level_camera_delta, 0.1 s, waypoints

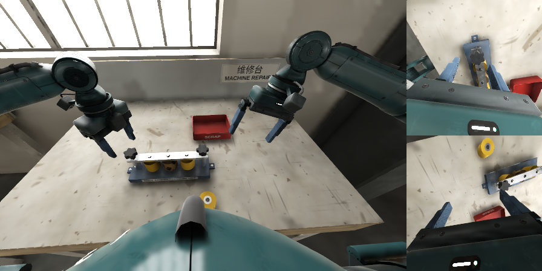R 139 267 279, -29 95 -11, -96 -29 0, 110. L -245 305 271, 0 100 -1, 37 1 93, 66. Base. Head -3 45. Camera 466, 0 70 71, 100 0 0

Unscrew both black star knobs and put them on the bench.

R455495510506496480500 L501500500500499500500 B500501500 E497500
